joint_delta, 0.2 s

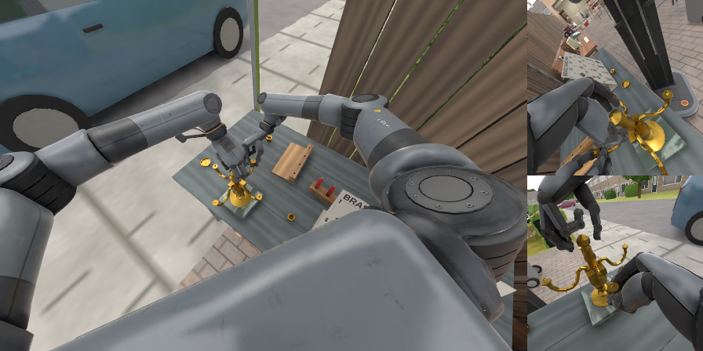R joints 59 45 -75 59 140 -77 -49, 506 -148 162, -67 22 -71, 31 95 0, 4, tips 17 36 123, 24 56 124, 6 58 124, -14 43 56. L joints 74 29 -74 87 116 -82 -88, 447 -55 240, 0 0 -100, 91 42 0, 46, tips 17 -16 123, 26 -78 125, 6 -78 124, -13 -40 66. Torso joints 752. Base. Head -23 59. Camera 113 -27 751, 47 -20 -86, -39 -92 0

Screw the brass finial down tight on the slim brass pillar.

R498505500507501506503496t500506498i500498500m500495498r500500500 L500501500501500500500501t500500501i500500500m500500500r500500499
